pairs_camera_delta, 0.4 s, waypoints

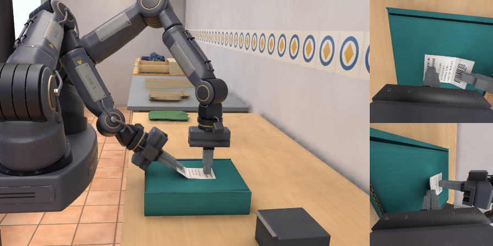R -20 123 1022, 81 55 21, 59 -80 -16, 0. L 63 132 1032, -4 97 25, -100 -2 -9, 0. Base. Camera 458, 3 -97 -25

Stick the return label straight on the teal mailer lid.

R: position x=+0 y=-2 z=+0 rotation rx=+0.4 ry=-0.1 rz=-0.1 grip=+15 | L: position x=+0 y=+5 z=+1 rotation rx=-0.1 ry=-0.1 rz=+0.1 | base forward=+0 left=+0 turn_left=+0.0
